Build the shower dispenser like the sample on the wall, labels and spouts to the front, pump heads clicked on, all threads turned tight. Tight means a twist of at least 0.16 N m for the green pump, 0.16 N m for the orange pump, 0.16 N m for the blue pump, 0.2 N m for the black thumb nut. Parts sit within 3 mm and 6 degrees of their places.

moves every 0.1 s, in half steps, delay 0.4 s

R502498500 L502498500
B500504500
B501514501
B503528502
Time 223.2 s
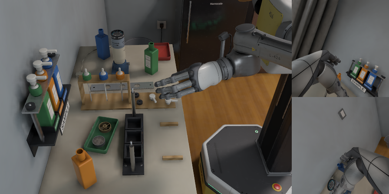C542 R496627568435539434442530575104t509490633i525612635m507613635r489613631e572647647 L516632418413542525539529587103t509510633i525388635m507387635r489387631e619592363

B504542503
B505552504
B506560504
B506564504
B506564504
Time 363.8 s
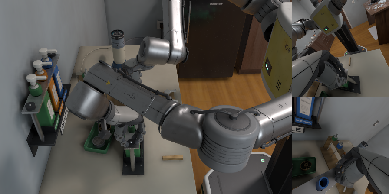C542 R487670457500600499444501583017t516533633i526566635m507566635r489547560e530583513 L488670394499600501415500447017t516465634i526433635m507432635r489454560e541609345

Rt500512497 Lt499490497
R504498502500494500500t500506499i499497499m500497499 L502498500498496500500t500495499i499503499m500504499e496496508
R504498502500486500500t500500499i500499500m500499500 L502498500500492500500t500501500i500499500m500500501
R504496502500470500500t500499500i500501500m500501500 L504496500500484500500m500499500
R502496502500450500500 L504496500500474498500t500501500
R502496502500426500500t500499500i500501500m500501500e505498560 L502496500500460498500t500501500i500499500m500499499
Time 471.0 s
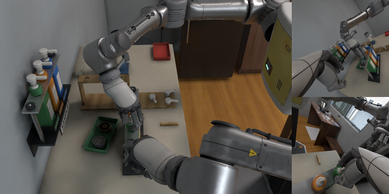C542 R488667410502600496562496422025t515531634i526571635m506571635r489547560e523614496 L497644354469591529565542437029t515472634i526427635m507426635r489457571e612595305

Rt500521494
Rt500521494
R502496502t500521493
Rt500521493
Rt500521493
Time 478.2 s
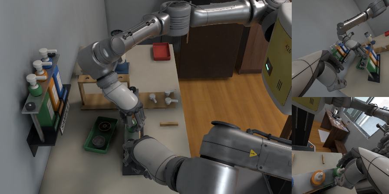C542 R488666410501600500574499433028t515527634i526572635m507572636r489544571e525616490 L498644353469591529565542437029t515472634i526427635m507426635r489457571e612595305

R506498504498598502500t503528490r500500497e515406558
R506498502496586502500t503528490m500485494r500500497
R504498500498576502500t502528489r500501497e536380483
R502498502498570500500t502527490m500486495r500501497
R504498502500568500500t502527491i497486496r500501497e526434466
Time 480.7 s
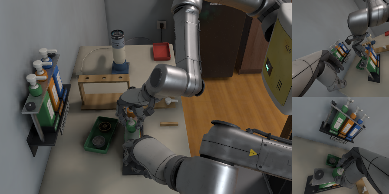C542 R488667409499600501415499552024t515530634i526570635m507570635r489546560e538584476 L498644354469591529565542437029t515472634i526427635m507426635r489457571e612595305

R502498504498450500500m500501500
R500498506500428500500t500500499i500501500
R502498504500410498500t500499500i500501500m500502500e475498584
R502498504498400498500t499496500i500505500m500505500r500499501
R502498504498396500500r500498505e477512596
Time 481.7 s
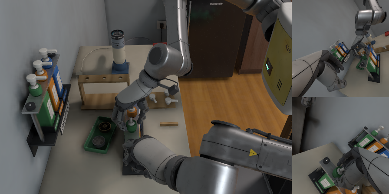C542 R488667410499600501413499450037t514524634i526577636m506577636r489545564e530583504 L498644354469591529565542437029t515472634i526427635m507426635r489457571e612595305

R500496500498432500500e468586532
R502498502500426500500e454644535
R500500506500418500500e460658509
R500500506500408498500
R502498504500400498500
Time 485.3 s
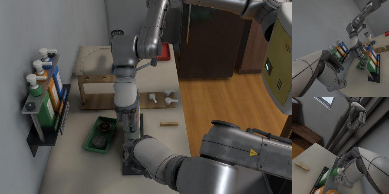C542 R488667410500600499475499403024t515530634i526571635m506571635r489544564e526593513 L498644354469591529565542437029t515472634i526427635m507426635r489457571e612595305

R502500502500588502500t501521494i498489497m499489496r500501499
R502498500500598502500t501520494r500501499
R504498500500602502500t501520494m500489496e511490412
R502498500502604500500t501520494
R502498500502604500500t501521494e524494388
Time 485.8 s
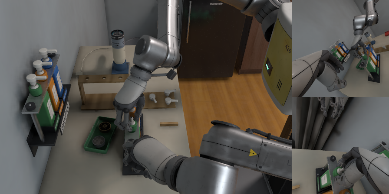C542 R488667410499600499425499434025t515530634i526571636m506572635r489546561e528589510 L497644354469591529565542437029t515472634i526427635m507426635r489457571e612595305

R504498500502598500500t501521494
R504498500504582500500t501521494
R504498502504560500500t501521494
R504498502502532500500t501521494
Rt501521494
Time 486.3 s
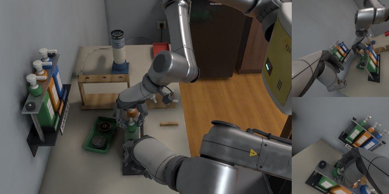C542 R488667409499600499402499519025t515530634i526571636m507571635r489546560e532587487 L498644354469591529565542437029t515472634i526427635m507426635r489457571e612595305

Rt501521494
Rt501520494
Rt501520494
Rt501520494
R502498502t501521494
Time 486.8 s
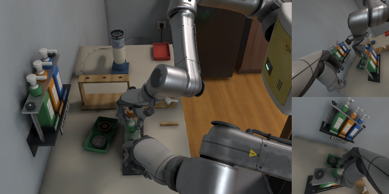C542 R488667409499600501414499552025t515530634i526571635m507571635r489546560e534589479 L498644354469591529565542437029t515472634i526427635m507426635r489457571e612595305

R500498502t501521494
Rt501521494
Rt501521494
Rt501521494
Rt500519494m500490496
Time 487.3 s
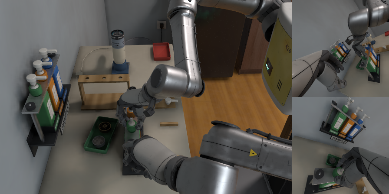C542 R488667409499600501414498552025t515530634i526571635m507571635r489546560e534590479 L498644354469591529565542437029t515472634i526427635m507426635r489457571e612595305

R502498502500496500500t500509498i499495499m500495499
R504498502500488500500t500499500i500501500m499500500
R502498502500468500500m500501500e496490524
R502498504500448502500i500501500
R502498504500426500500t500500499i500501500m500501500
R502498504498408500500t500498500i500502500m500502500
R500498504498398500500t499495500i500505500m500505500r500499502e477508598
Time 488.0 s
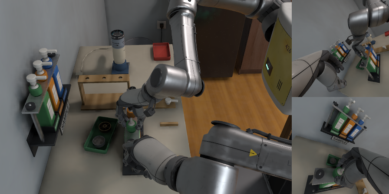C542 R488667409499600501409498542028t515528634i526572636m506572636r489546560e533588481 L498644353469591529565542437029t515472634i526427635m507426635r489457571e612595305

R502498506498396500500r500498505
R502498504498396498500t500498500i499502500m500502500r500497507
R500498504498396498500r500498507e491514566
R500496502498406500500r500499506
R500494502496418500500
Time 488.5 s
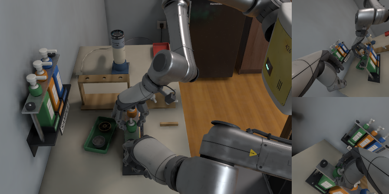C542 R488667409498600501404498474035t514525634i526576636m506576636r489546561e528588503 L497644354469591529565542437029t515472634i526427635m507426635r489457571e612595305

R500496502498426498500
R498496502498426500500e478572514
R500498502498422500500e470614512
R500500506500418498500
R502498504500408498500
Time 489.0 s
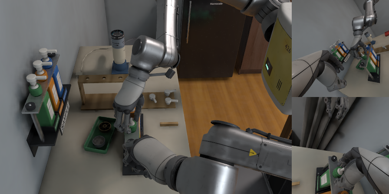C542 R488667410499600499455499411037t514524634i525577636m506577636r489543571e527590513 L498644354469591529565542437029t515472634i526427635m507426635r489457571e612595305

R504498500500400500500
R504498500500396500500
R502498502502402500500
R504498502502424500500
R506500504502452500500
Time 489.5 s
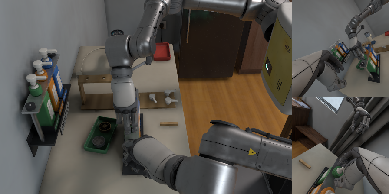C542 R487667410500600498535498406037t514524634i525577636m506577636r489543571e522614507 L497644354469591529566542437029t515472634i526427635m507426635r489457571e613595305

R506498506504478500500
hold
hold
hold
hold
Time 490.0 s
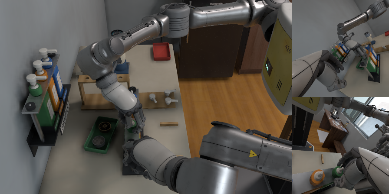C542 R488667409502600497580497440037t514524634i525577636m506577636r489543571e527618482 L498644353469591529565542437029t515472634i526427635m507426635r489457571e612595305

hold
R506498504
hold
hold
hold
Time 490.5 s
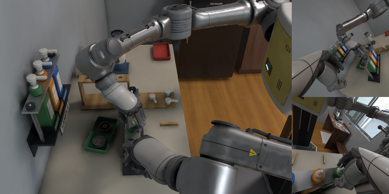C542 R488667409502600499580498441037t514524634i525577636m506577636r489543571e527618481 L498644354469591529565542437029t515472634i526427635m507426635r489457571e612595305

R506498504498502500500t500503500i500497500m500497500
R506500504498504500500t501505500i500494500m500494500e500498506
R504500506500508500500t501505500i500494500
R504496504500516502500t501504500i500495500m500495500
R504496502500532502500t500501500i500498500m500499500
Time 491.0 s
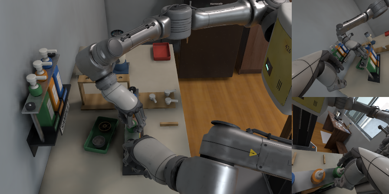C542 R488667409502600499580498440034t514525634i525575636m506576636r489543571e527618482 L498644353469591529565542437029t515472634i526427635m507426635r489457571e612595305

R504498504498550500500t501512497i499494498m500494497r500501499
R504498506498574500500t502524492i498489496m500489495r500500497e483488604
R504498506498592500500t503531489i498485495m500485494r500500497
R504496504498600500500t503529489r500500497
R506496502498598500500t503529490i498484495m499484494r500500497e509420564
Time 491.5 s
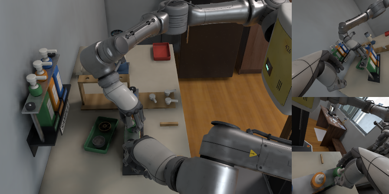C542 R488668410501600499560499420026t515529634i525570635m507571635r489544570e524617494 L498644353469591529565542437029t515472634i526427635m507426635r489457571e612595305

R506496502498590502500t503529490r500500497e520392528
R504496502498580502500t503528490i497485495m499485494r500501497e528386498
R504498502498576502500t502526491i498486496m500487495r500501497e524418486
R504498502498576500500t502524492i498488496m500488495r500501497e506482496
R504498502498580500500t502522493m500489496e494518496
